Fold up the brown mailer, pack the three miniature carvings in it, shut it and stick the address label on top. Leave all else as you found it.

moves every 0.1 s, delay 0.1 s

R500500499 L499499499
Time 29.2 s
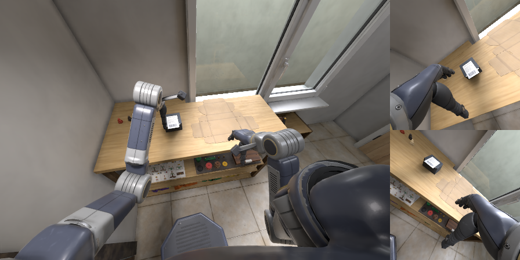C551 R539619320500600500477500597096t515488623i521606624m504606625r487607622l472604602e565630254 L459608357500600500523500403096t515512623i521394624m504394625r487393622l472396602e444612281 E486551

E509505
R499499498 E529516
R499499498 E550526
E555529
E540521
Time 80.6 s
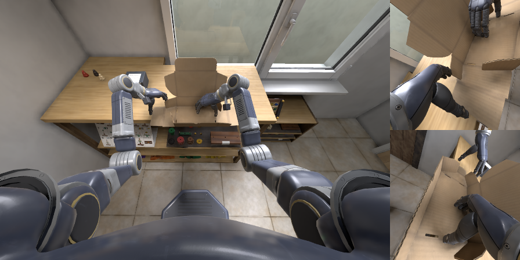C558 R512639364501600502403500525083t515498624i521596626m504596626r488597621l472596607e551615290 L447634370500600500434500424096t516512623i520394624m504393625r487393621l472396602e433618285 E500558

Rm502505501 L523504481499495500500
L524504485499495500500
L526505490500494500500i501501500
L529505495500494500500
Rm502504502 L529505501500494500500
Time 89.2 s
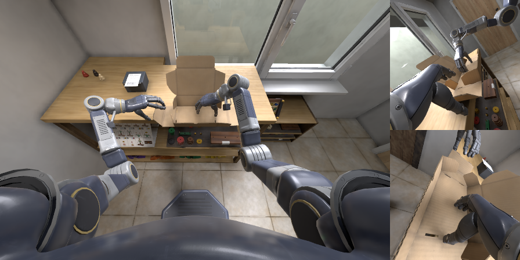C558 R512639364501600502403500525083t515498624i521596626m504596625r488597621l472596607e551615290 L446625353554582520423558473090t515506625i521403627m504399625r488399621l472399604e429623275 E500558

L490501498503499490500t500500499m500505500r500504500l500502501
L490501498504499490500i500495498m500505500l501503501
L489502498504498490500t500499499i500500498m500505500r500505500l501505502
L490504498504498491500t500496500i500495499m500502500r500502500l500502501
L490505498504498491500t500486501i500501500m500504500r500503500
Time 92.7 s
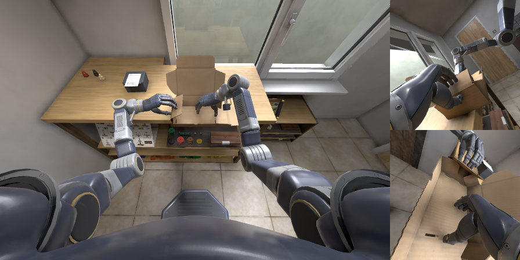C558 R512639364501600502403500525083t515498624i521596626m504596625r488597621l472596607e551615290 L467625357579560510440580493036t516478624i521426625m504427625r488430621l472428609e433620283 E500558

L511500500498504514500t499501500i500499500
L511501500498504517500m500500501
Rm501505501 L509502500498502518500i500500501m500501500r500502500l500502500
L508503500498501519500t500504500i500498500m501497500r500492500l500492500
L507504500499500517500t500505500i500497500m501497500
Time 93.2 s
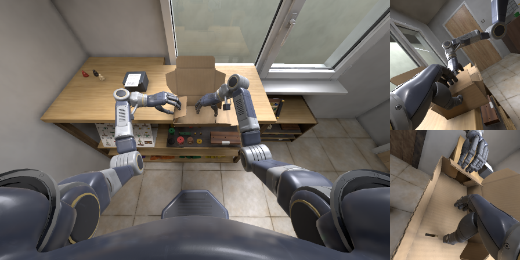C558 R512639364501600502403500525084t515498624i521596626m504596625r488597621l472596607e550615290 L471625357563578505422563495038t515478624i521426625m503425625r488431621l472429609e433618286 E500558

L504504500499500510500
hold
Rm502505502 L502505499i499498501m500498501
R500500500500500500500 L500500500500500500500
hold
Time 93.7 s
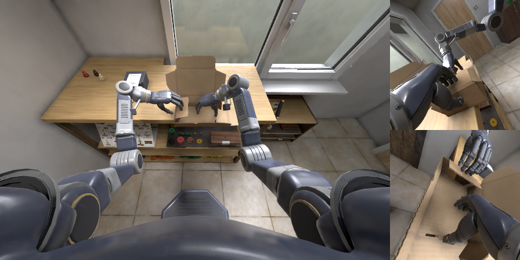C558 R512639364501600502403501525083t515498624i521596626m503596625r488597621l472596607e551615290 L472625358550586504414550494045t515483624i521423625m504423625r488423621l472421609e433617287 E500558

R500501500
Rm500500499
Rm499499499 L501501499i500501499
R500502498m499498499 L501501499
R500506497498499497500m499497500 L500502498500500495500
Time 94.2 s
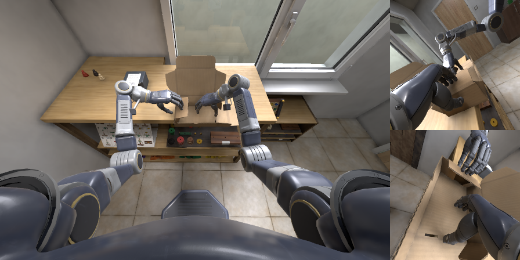C558 R512639364500600502403500525085t515498624i521596626m505600626r488597621l472596607e551615289 L471625357550586504414550494046t515483624i521422626m504422625r488423621l472421609e433617286 E500558

R500512495496499495500m500497500 L500504497500500489500m500500501
R501513495m500496501 L501505498500500496500
R502514495497499496500m501495501 L504504499499500509500
L505503500499501511500m500502500
Ri501500500m501494502
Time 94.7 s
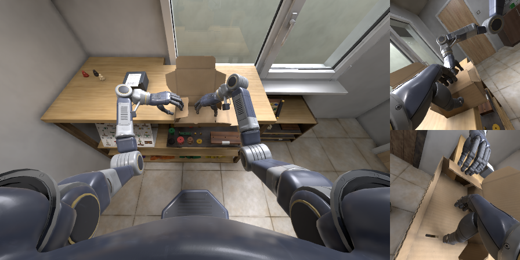C558 R512639364502600501403502524085t515498624i520596625m503600624r488597621l472596607e551614291 L472626357553585504416553494047t515483624i521423625m504421625r488423621l472421609e434618286 E500558

R501513496m502493502 L502505500499500502500m500502501
Ri502500500m502492502 Li500500501m500502501
Ri502500500m502491502
R502507497 Lm500503501
R502499497496498496500m502491502 Li501500500
R503492498497497496500m502490502
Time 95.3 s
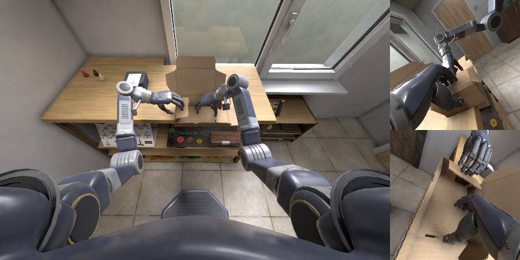C558 R512639364502600501403502524085t515498624i521596625m503599625r488597621l472596607e551614291 L472626358550586504414551494047t515483624i521423626m504421625r488423621l472421609e434617287 E500558

R503484500499497497500i499500500
R502468501m500501500 Lm499504501
R501456500t500499500i499501500m499506499r500501500l500502499
R503462500500505500500t500498500i500502500m499508499r500502500l500503499
R507476499500511500500r500501500
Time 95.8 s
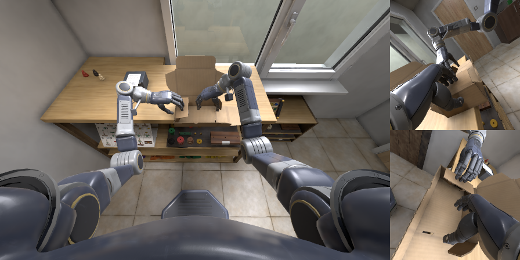C558 R513626363505600499402505521082t515497624i521596625m505592626r488597621l472596607e551609296 L472625357550586504414551494046t515483624i522423626m504422625r488423621l472420609e433617286 E500558

R509488499499515500500t500496500i500504500m500506499r500504500l500504498 Lm499504500
R508495499500517500500t500498500i500502500m500503500r500502500l500502499 Li499500500
R507498499500519500500t500495499i500504500m500506500r500506500l500504498
R507498498500519501500t500498500i500502500m500502500r500503500l500502499
R508498499500518501500t500494499i500505499m500506500r500506500l500504498
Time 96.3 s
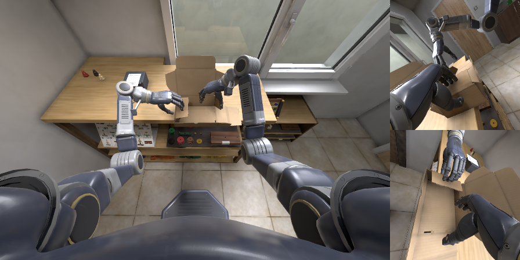C558 R516619363505600498412505548093t515493624i521601625m504601625r488601622l472601604e551611294 L472625357550586504414551495046t515483624i521423626m504422625r488423621l472420609e433618286 E500558

R509499499501518500500t500499500i500501500m500501500r500501500l500501499
R509499499500518500500t500495497i500505497m500506498r500506498l500504497
R508499498500518500500t500498499i500502499m500502499r500502500l500502499 Lm500504501
R508499499500519500500t500494497i500507496m500507497r500507497l500507496
R508499499501519500500t500499500i500501500m500501500r500501500l499504498
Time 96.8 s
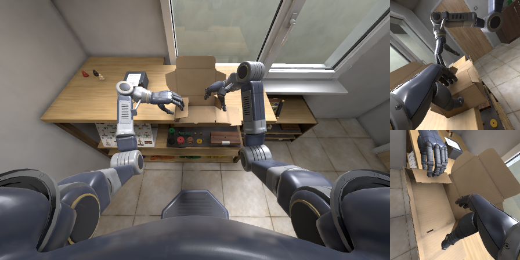C558 R521618362502600497434504575096t515486622i521606623m504607624r487609621l473603603e550615289 L472625357550586504414551495046t515483624i521423626m504422625r488423621l472420609e433618286 E500558

R508499499501518500500t500492496i500507496m500507496r500506496l499508494
R508499498500518500500t500498499i500501500m500500501r500499500l499502499
R507500499500518500500t500492496i500508495m500507495r500507495l500507495
R505500500500518500500t500497498i499500500m500498501r500499501l500499501
R503501500500518500500t500496497i500506495m500507495r500507495l500505495
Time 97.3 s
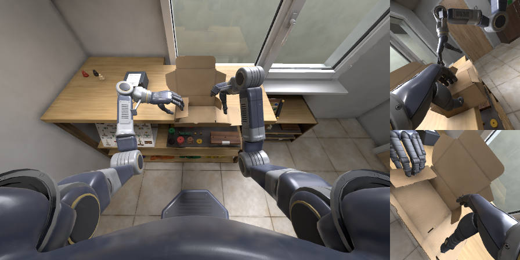C558 R525618362501600497465503594096t515481620i521612621m504613622r487613618l471611598e549618286 L472625357550586504414551495046t515483624i521423626m504422625r488423621l472420609e433617286 E500558

R502502501500518500500t500496498r500505497 Lm500505500
R499503503499519500500t500497498l500504496
R494505504499519500500t497498498l500503497
R491507505499518499500i500501500l500503497
R489507505499517499500t501500499
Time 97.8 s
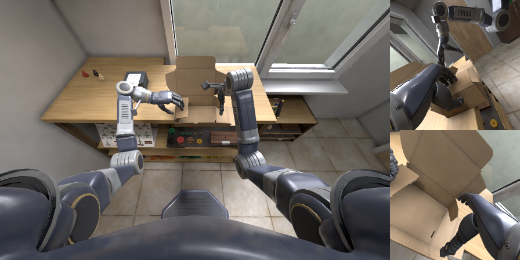C558 R525619363499600496500504600096t514475616i521618616m504619617r487620614l472613596e545618285 L472625357550586504414551494046t515483624i521423626m504423625r488423621l472420609e433617286 E500558

R492505503500512500500
hold
R501500500 Lm499505500
hold
hold
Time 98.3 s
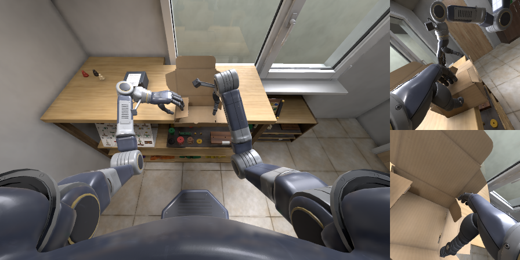C558 R522621365499600496518504598096t515475615i521619616m504620617r487620614l473613596e543618286 L472625357550586504414551494046t515483624i521423626m504422625r488423621l472420609e434618286 E500558

hold
hold
R501500501
Rl499503497
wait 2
R500506495
R500511491
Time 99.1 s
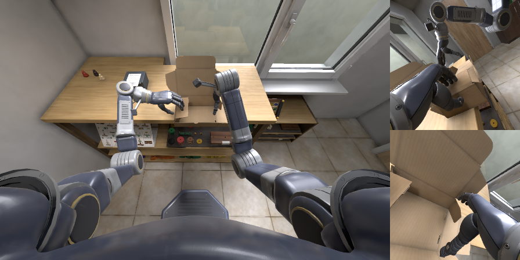C558 R522621365499600496517504598096t515475615i521619616m504620617r487620614l473613596e543618286 L472625357550586504414551495046t515483624i521423626m504423625r488423621l472420609e433618286 E500558

R500510493
R501507497 Lm500505501
R501506499
R500506499
R500507495499500500500
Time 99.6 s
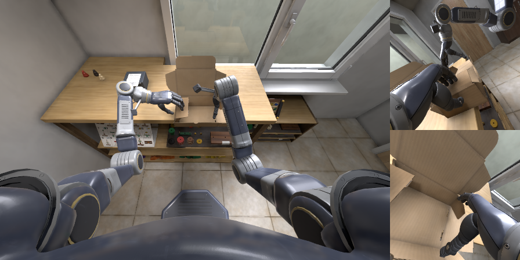C558 R522625363499600496517504598096t515475615i521619616m504621617r487620614l473613596e543620282 L472625357550586504414551495046t515483624i521423626m504423626r488423621l472420609e434617286 E500558

R500507490498500500500m501497501 Lm500505500
R500507488m501494503
R500507487497500501500m500492504
R500508487496500501500m501491505
R500509488m500487505
